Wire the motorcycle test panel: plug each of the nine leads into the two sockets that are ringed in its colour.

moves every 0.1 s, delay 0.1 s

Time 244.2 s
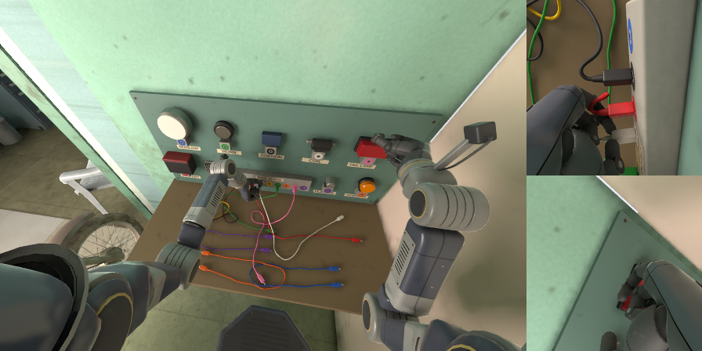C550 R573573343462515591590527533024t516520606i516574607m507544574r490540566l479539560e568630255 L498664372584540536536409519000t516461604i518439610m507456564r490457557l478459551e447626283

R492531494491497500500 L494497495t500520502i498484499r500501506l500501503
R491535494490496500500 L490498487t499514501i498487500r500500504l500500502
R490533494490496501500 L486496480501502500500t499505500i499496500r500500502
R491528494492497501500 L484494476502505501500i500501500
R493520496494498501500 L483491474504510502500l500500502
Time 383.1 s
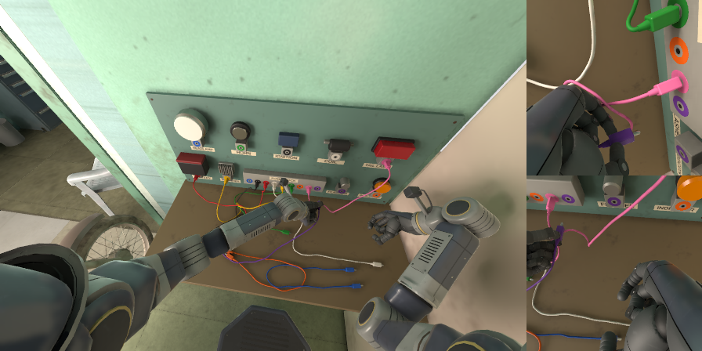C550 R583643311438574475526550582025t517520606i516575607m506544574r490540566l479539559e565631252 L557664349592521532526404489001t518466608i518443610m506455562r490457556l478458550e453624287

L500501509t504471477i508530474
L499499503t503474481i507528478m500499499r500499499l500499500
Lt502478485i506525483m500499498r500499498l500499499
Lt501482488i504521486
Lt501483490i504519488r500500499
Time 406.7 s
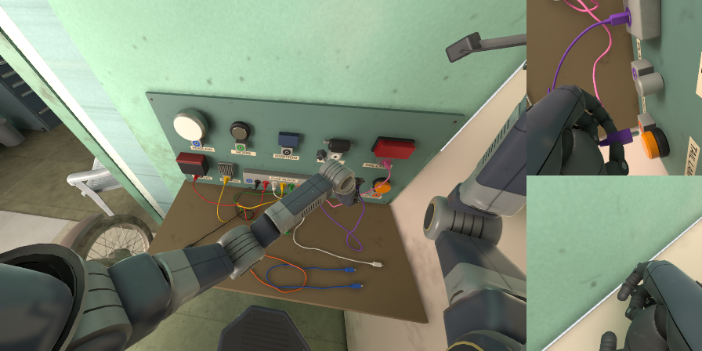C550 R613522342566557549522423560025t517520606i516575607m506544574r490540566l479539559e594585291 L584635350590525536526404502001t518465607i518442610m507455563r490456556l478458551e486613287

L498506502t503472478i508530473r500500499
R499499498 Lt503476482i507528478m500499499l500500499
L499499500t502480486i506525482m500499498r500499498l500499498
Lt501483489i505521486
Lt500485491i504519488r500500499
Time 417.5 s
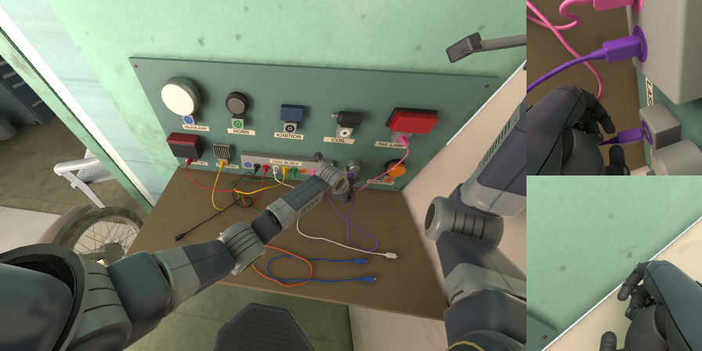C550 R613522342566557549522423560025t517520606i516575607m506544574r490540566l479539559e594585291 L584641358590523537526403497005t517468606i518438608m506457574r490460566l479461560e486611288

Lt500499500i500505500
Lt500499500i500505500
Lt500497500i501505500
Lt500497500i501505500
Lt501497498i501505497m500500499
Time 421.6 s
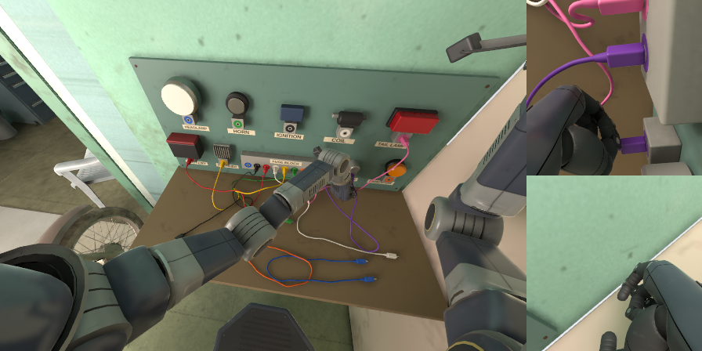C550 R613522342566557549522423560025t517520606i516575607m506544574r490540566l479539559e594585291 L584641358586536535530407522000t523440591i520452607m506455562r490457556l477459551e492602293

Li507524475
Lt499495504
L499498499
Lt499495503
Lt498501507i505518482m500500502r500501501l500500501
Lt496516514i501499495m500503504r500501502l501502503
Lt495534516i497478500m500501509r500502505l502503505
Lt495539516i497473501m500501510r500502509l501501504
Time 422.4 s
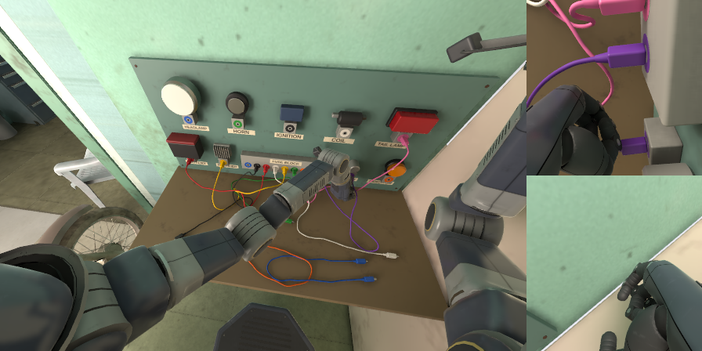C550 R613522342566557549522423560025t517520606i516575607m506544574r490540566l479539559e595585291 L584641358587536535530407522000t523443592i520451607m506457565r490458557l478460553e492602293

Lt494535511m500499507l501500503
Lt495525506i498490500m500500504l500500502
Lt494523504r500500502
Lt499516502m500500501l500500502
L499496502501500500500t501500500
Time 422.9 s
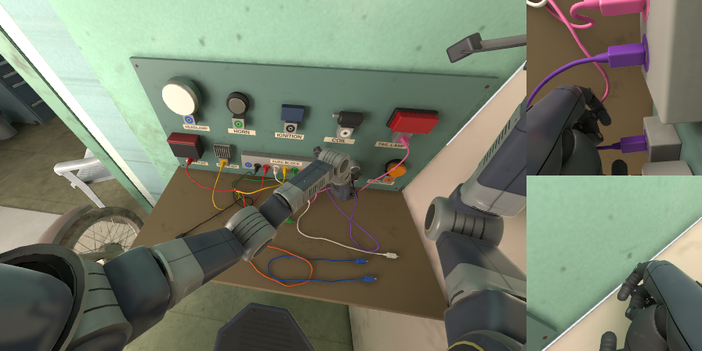C550 R614522342566557549522423560025t517520606i516575607m506544574r490540566l479539559e595585291 L584641358587536535530407522029t514486607i516426608m506457574r490460566l478461557e492602293

L496489507503499499500t503494499l500500502
L491489504503499498500
L488493494t501496499
L485495487501502501500
L483492484503504503500
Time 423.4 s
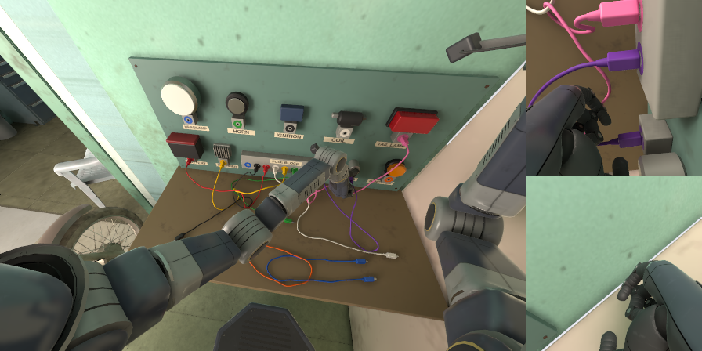C550 R613522342566557549522423560025t517520606i516575607m506544574r490540566l479539559e595585291 L581637358587534536528406519025t517481606i516425608m506457574r490460566l478461559e490605292

L484489481506507505500
L486485479509511507500
L488483478512515509500
L490484477514518511500
L490487475515518513500
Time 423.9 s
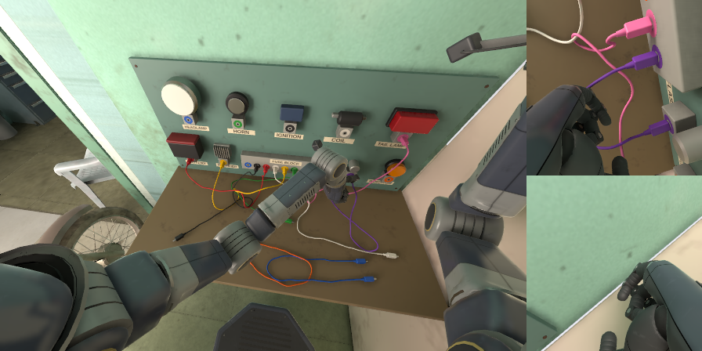C550 R613522342566557549522423560025t517520606i516575607m506544574r490540566l479539559e595585291 L573631348588540525542409497024t517481606i516425608m506457574r490460566l478461560e484612289

L488490474515518515500
L485497471514517516500
L482504469514516517500
L480511467514515518500e488510494
L480517465514514518500e487511493
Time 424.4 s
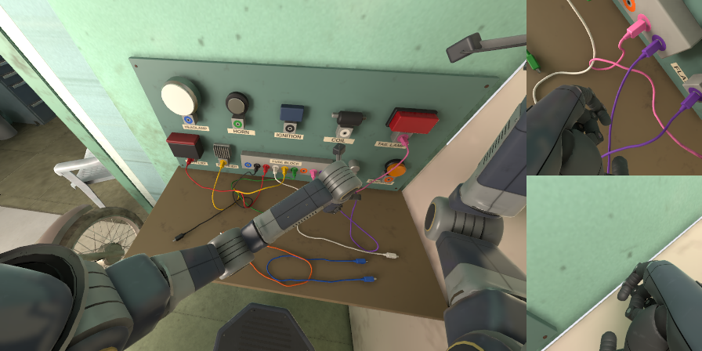C550 R614522342565557549522423560025t517520606i516575607m506544574r490540566l479539559e595585291 L565630332579561511559431458024t517481606i516425608m506457574r490460566l478461560e480616287

L482521464514515517500
L486523464514516516500
L492524464514518513500
L498523463514520510500
L504521462514521508500
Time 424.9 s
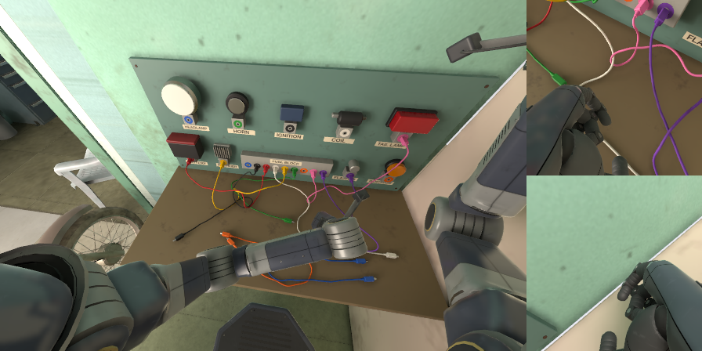C550 R614522342565557549522423560025t517520606i516575607m506544574r490540566l479539559e595585291 L558643313561579508556464425024t517481606i516425608m506457574r490460566l478461560e472623281

L510518462514522506500
L516516461513523505500
L520515462513523505500e501500498
L521513465512522505500e506498502
L520510469510519504500
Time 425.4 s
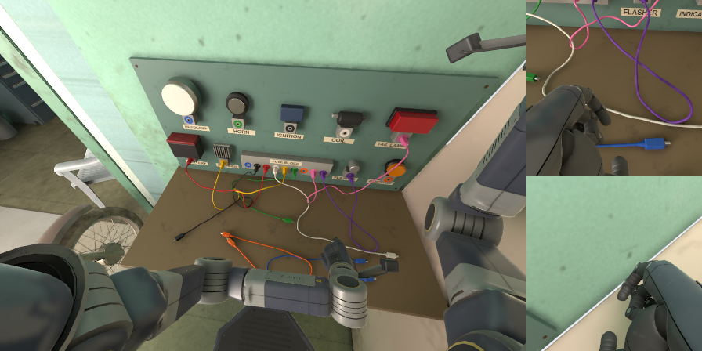C550 R614522342566557549522423560025t517520606i516575607m506544574r490540566l479539559e595586291 L566653292554584505522492403024t517481606i516425608m506457574r490460566l478461560e469627276

L516507476508514503500
L510504484505509502500
L505501492502505500500
L501500497
hold
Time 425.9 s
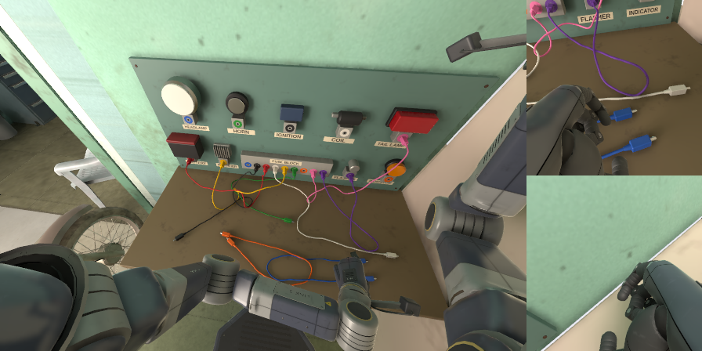C550 R613522342566557549522423560025t517520606i516575607m506544574r490540566l479539559e594585291 L572656283552586503502503400024t517481606i516425608m506457574r490460566l478461560e472625276

L499499500500500500500
Li500502500
L502502500501500500500t500496500i501505500
L506505500503499501500
L511508500504499501500i500505500
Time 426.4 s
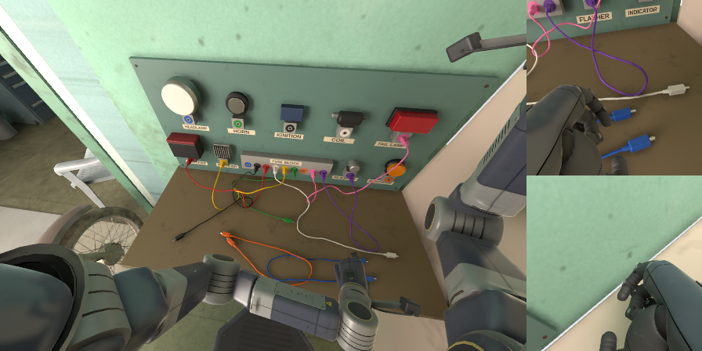C550 R614522342566557549522423560025t517520606i516575607m506544574r490540566l479539559e595585291 L573656283551586504502504400021t517479606i517429608m506457574r490460566l478461560e473625276

L514512501504499501500i500505500
L511513501503499500500t500497500i500505500
L505511499502499500500i501505500
L501508499t501497500i501505500
L500506499t501497500i501505500
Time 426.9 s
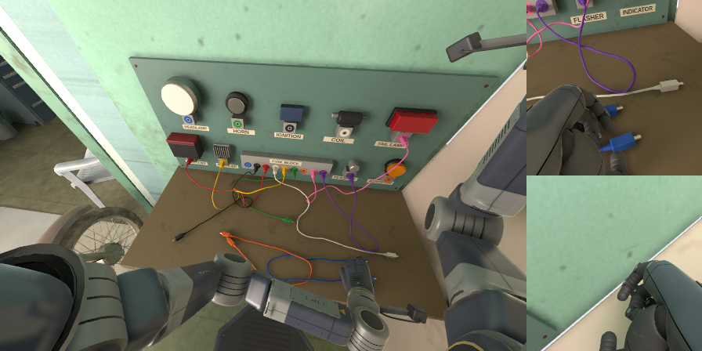C550 R613522342565557549522423560025t517520606i516575607m506544574r490540566l479539559e594585291 L579663284550586510504509401013t517474606i518436608m506457574r490460566l478461560e479623275

Lt501496500i501505500
L499501499t500496500i500505500
Lt500496500i500505500
Lt500496500i500505500
Lt500496500i501505500
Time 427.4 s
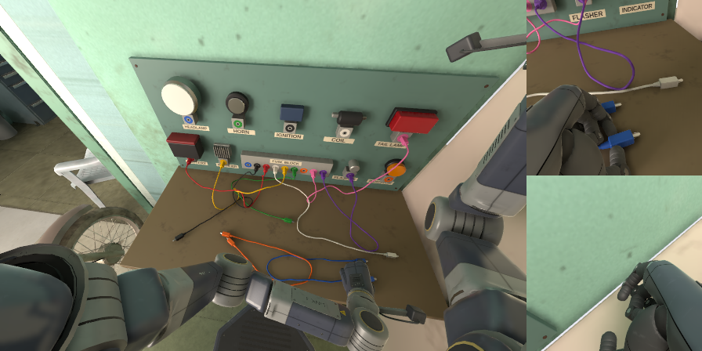C550 R613522342566557549522423560025t517520606i516575607m506544574r490540566l479539559e594585291 L579664284550586510504509401004t518469606i518443608m506457574r490460566l478461560e480623275

Lt500494497i501507496m500500499r500500499l501500499
Lt502482489i504517487m500500497r500500497l501499498
Lt503474482i506523479l501500497
L499500500t502478485i505521483m500500497r500500497l501500497
Lt501481488i504519486m500500497r500500497l501500498
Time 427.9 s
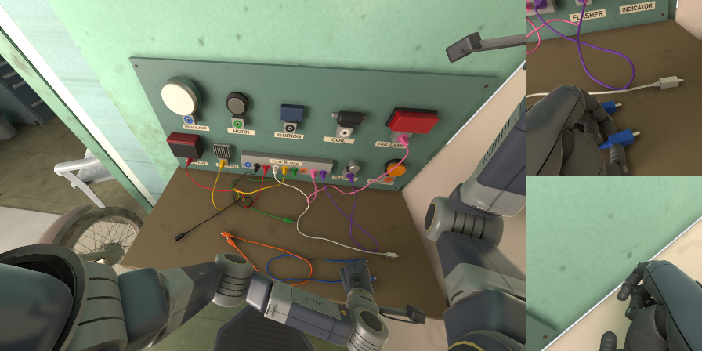C550 R614522342566557549522423560025t517520606i516575607m506544574r490540566l479539559e595585291 L579664284550586510504509401002t519467607i519444608m506457572r490460564l479461557e480623275

Lt502479486i505520484m500500497r500500497l501500498
Lt502477483i505523481m500500497r500500497l500500498
Lt502474480i506526477m500500497r500500497l500500498
L499499500t503473479i507526476m500500497l500500498
L499497500m500500497r500499497l500499498
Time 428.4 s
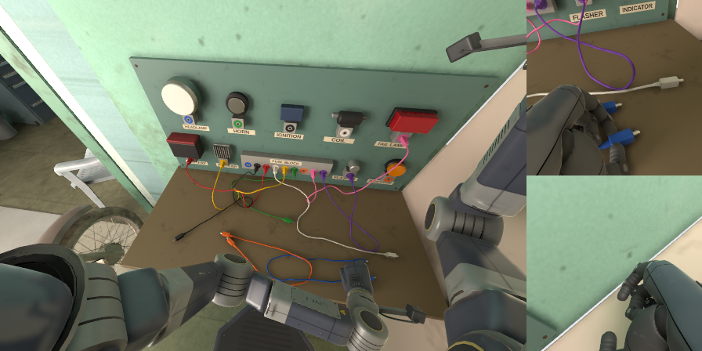C550 R614522342566557549522423560025t517520606i516575607m506544574r490540566l479539559e595585291 L579664284550586510504509401001t519466607i519443608m506456567r490460559l479461554e480623275

L498492500t502475481i506525478m500500497l500499498
L496486501498499499500t501479485i505522483m500500497r500499497l500499498
L490481506495495498500t500483488i504519486m500500497l500499498
L483478513491491497500t500488491i503515489m500499498r499499498
L475477520487488496500t500489492i503514490l500499499e483504506
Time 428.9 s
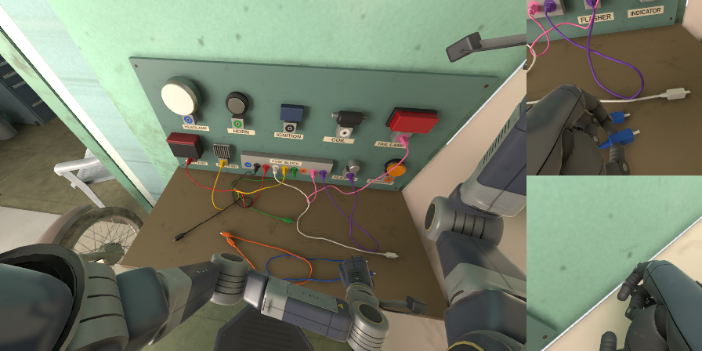C550 R613522342565557549522423560025t517520606i516575607m506544574r490540566l479539559e594585291 L576657286551586508509504401001t519466607i519443609m506456562r491459556l478459551e478623276

L467478526483485495500m500498500r499498500l500499500
L462478528481483494500t500488492i503515490
L461478528481482494500t501485490i504517488
L460477527484482495500t501481487i505520485
L459477526487483495500t501479485i505522483
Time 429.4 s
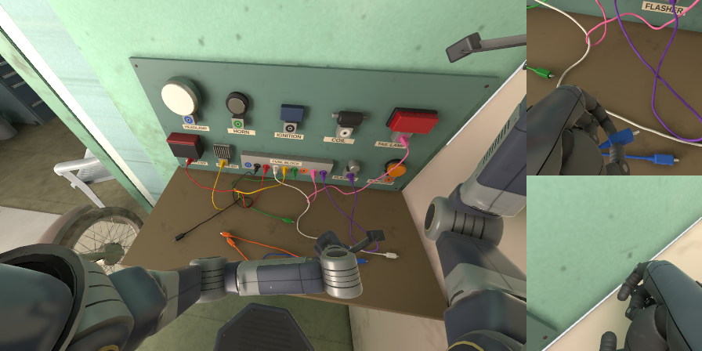C550 R613522342565557549522423560025t517520606i516575607m506544574r490540566l479539559e595585291 L558645300559581497537470412003t519466607i518443608m506454562r490457556l478458550e467627276

L459477525490484495500t502476482i506524480
L459476524493485495500t503474480i507526477
L458475523495486495500t503473479e488502500
L458476522496487495500e489501502
L457477522496487496500t502474479i507527476e491500501
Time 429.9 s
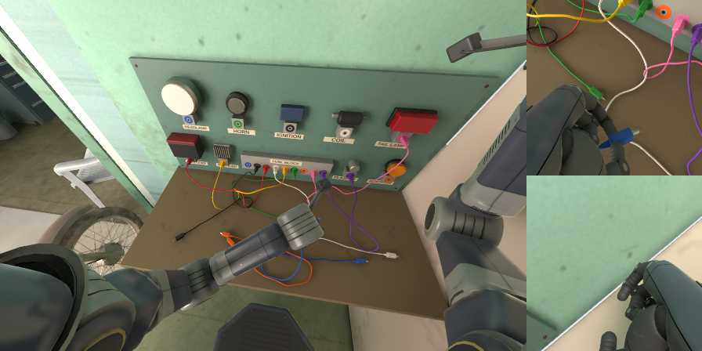C550 R614522342565557549522423560025t517520606i516575607m506544574r490540566l479539559e595585291 L536632314567574503555453431002t519466607i518443608m506454562r490457556l478458550e459629274

L457478522496486496500e493500502
L456481523496486496500e493499503
L456484524496486495500
L456488525496485495500t501478483i506524480r500499499
L456493526496485495500t501482487i505521484m500500498r500499498l500499499
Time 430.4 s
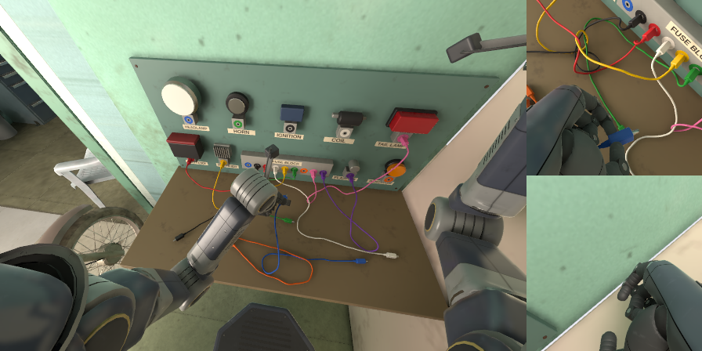C550 R614522342565557549522423560025t517520606i516575607m506544574r490540566l479539559e595586291 L513622328571568516566443451002t519465607i518442608m506454562r490457556l478458550e455630274

L457500528496485495500t500486490i504518488
L459507529496484494500t499489492i503515490m500500499
L462515530496485492500m500500501r500500501l500501501
L466522531497487491500
L473527532498489490500t500487491i503517489l501501501
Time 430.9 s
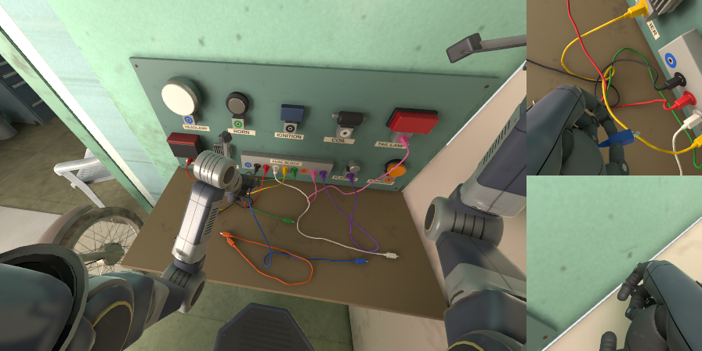C550 R614522342566557549522423560025t517520606i516575607m506544574r490540566l479539559e595586291 L491625344573561530568431476002t518466607i519443609m506454561r490457555l477458550e451630272

L481530534498490488500t501484489i503519486m500501501
L488527533499492489500t502481487i504522483
L494521529500494492500t503478484i505524480
L499513521500497495500t504475482i506526478
L501507513t504474480i506527476
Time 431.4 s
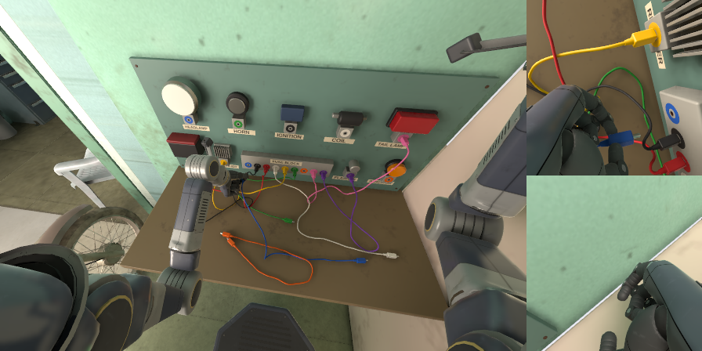C550 R614522342566557549522423560025t517520606i516575607m506544574r490540566l479539559e595585291 L483638362578548540557419487002t517466606i519443609m506455562r490457555l478458550e449631270

L501503507t505471478i507529475
Lt504475482i506527480m500499500
L500499499500499500500t503478485i505524483m500499498r500499498l500499499
Lt502482489i504521487
Lt502485491i504518489m500500499r500500499
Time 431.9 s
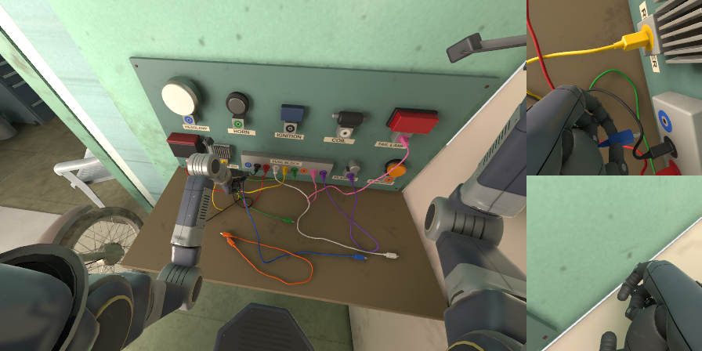C550 R614522342566557549522423560025t517520606i516575607m506544574r490540566l479539559e595585291 L484640365578548541556418488002t518466607i519443609m506454561r490456555l478457550e449631272

Lm500500501
hold
Lr500500501l501501501
L500500499
hold
L500500499
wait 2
L499497501498499500500
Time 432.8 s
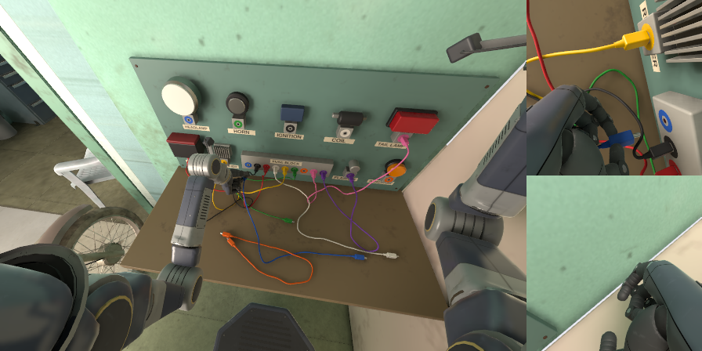C550 R614522342566557549522423560025t517520606i516575607m506544574r490540566l479539559e595585291 L484640365578548541556418488003t518467607i518444609m506454562r490456555l478458550e449631272

L498495504497497500500
L499496509497497500500
L501499512
L502502513499500500500e498494515
L502504512
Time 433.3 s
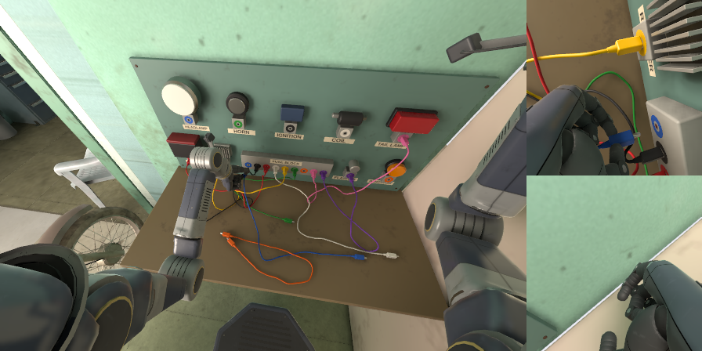C550 R614522342566557549522423560025t517520606i516575607m506544574r490540566l479539559e595585291 L484639369577549541557418493003t518467607i518444609m506454562r490456555l478458550e450629277

L501503511499499500500
L502501509499499500500
L501499506498498501500
L501498504497498501500
Lt502481488i504520486m500501501
